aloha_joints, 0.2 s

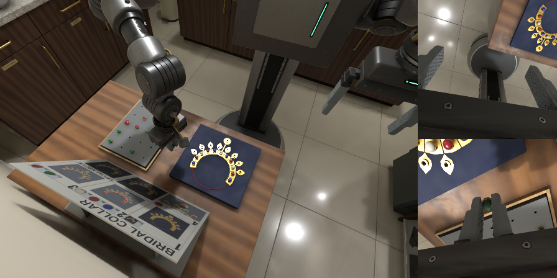R joints 102 26 -116 93 -69 10 -96, 556 -227 88, 0 -1 -100, 96 -29 0, 12. L joints 142 18 -122 97 -72 47 163, 500 180 382, 0 0 -100, 0 -100 0, 110. Torso joints 687. Base. Camera 826 -6 679, -49 -17 -85, -37 93 3
[2.472, 0.315, -2.124, 1.697, -1.259, 0.812, 2.838, 1.00, 1.778, 0.451, -2.029, 1.624, -1.202, 0.167, -1.683, 0.11, 0.687, 0.000, 0.000, 0.000]

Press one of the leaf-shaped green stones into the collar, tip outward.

[2.472, 0.315, -2.123, 1.698, -1.259, 0.812, 2.838, 1.00, 1.746, 0.390, -1.978, 1.704, -1.219, 0.116, -1.457, 0.00, 0.687, 0.000, 0.000, 0.000]
